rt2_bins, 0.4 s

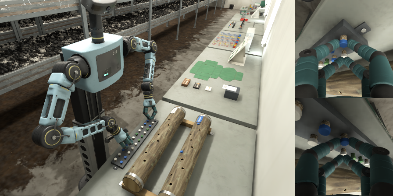R 270 -75 45, 35 36 -86, -71 71 0, 10, tips 18 -12 130, 19 15 131, -19 4 131, -19 -7 131. L 270 211 45, 35 -35 -87, 71 71 0, 10, tips 19 12 131, 19 -14 131, -19 -5 130, -19 6 130. Base. Camera 720 -733 898, -38 74 -55, 88 47 3

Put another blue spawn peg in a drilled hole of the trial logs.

0 139 127 167 127 125 128 255 128 128 128 128 128 128 128 128 128 128 128 128 137 125 166 129 119 123 255 128 128 128 128 128 128 128 128 128 128 128 128 128 128 128
